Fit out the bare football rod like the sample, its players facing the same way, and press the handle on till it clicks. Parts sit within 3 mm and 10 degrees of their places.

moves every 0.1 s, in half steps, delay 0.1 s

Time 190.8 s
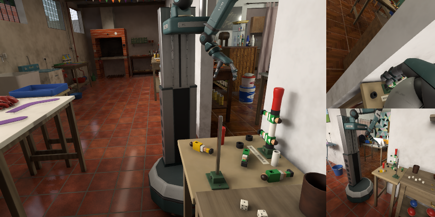C519 R582546507500600500572500431096t515488623i521606624m504606625e590415495

hold
B498500496
B494500485
B488500470
B483501455
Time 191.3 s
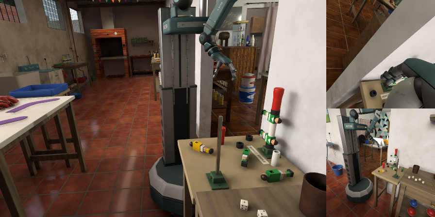C519 R579546507500600500569500428096t515488623i521606624m504606625e586415495

B478501443
R497500499 B475501436
B473502431
B472502428
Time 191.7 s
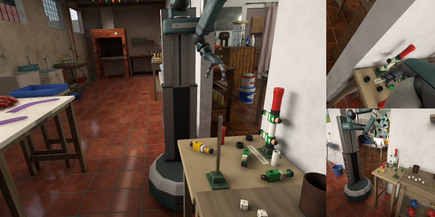C519 R565546509500600500554500416096t515488623i521606624m504606625e570415495

B473502431
B475502436
B477501443
B481501454
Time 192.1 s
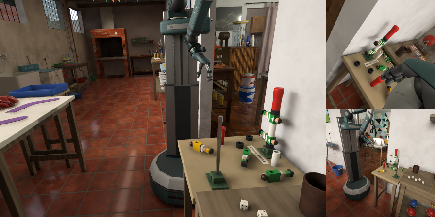C519 R552546514500600500536500407096t515488623i521606624m504606625e554415500

B487501466
R500500500 B493501480
R501500497 B498500492
B503500493
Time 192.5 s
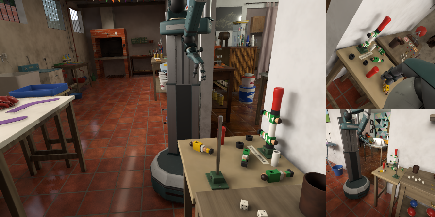C519 R548546516500600500529500404096t515488623i521606624m504606625e548415502

B508500485
B513500474
B517500465
B521500456
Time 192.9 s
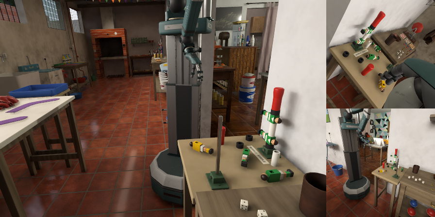C519 R541546510500600500523500403096t515488623i521606624m504606625e540415496

B525499448
R498500501 B528499441
B531498436
B534498430
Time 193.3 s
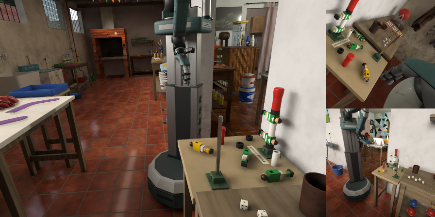C519 R522546498500600500506500400096t515488623i521606624m504606625e518415484

B537498425
B538497422
B539497419
B540497419
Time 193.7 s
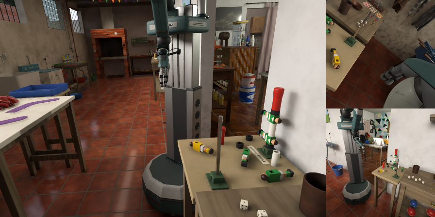C519 R492546487500600500482500402096t515488623i521606624m504606625e486415474

R498500501 B540497419
B539497420
B538497423
B537497426
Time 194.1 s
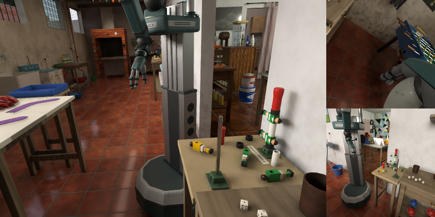C519 R460546482500600500459500409096t515488623i521606624m504606625e451415472

B535497430
B532497437
B529498444
B526498451
